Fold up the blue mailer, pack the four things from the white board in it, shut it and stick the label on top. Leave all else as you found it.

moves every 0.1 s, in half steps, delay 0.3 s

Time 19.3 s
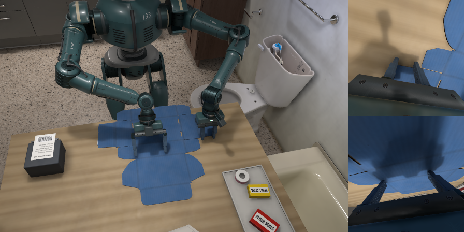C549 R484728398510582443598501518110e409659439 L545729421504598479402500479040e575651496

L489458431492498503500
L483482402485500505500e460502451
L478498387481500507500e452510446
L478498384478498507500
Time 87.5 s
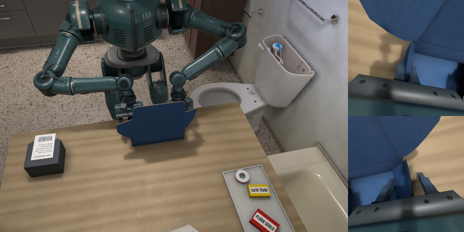C549 R465722417511586450402500479064e384677444 L516724428511585449402500479008e570646490

R496506496500502500463
hold
hold
hold
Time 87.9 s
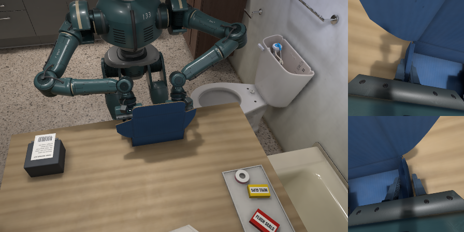C549 R465724417512586450402501478028e384678444 L516724428510585449402500479008e570646490

R506502500
R506504500
R507506501
hold
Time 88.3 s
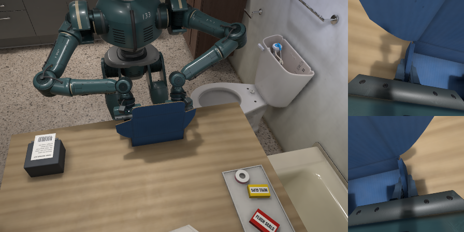C549 R463725417511586450402500479009e383678445 L515724428511585449402500479008e570646490

hold
R508512500500500500507 L501516499501500499507
R508518500 L501520499
R506524500500498503507 L501526499501500496500
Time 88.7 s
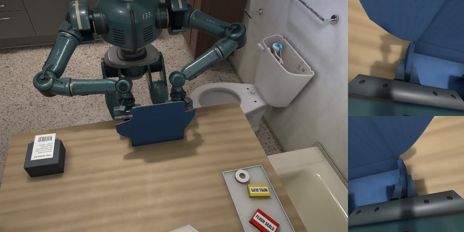C549 R463725417510586449402499479009e383678445 L515724428511585449402500479008e570646490

R506530500502498507500 L503530500504500493507
R506532500499500513507 L503532500505500486500
R504534498495500517500 L506534500504500480507
R503534497491500522507 L506536500506498476507
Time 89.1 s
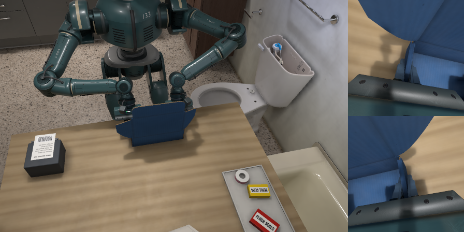C549 R463725417510586449402498479010e383678445 L515724428511585449402500479009e570646490

R503534497492500525507 L506536500505498473507
R503534497492502525507 L507536498503496473507
R503534497491504522507 L507536498501494477507
R503534497491506516507 L507536498500494482507
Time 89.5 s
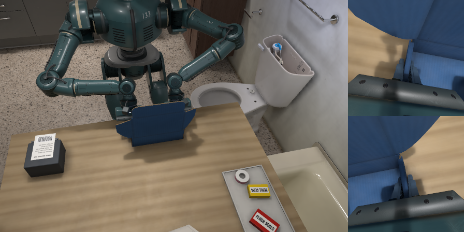C549 R463726417503586449403490478013e387678444 L516725429518586452402510481014e566646487

R505534497492504512507 L504536498498496487507e470512476
R505534497493504507507e523506499 L504536498498496490507
R505534497493504505507 L503536497497496492507
L503536497498496493507
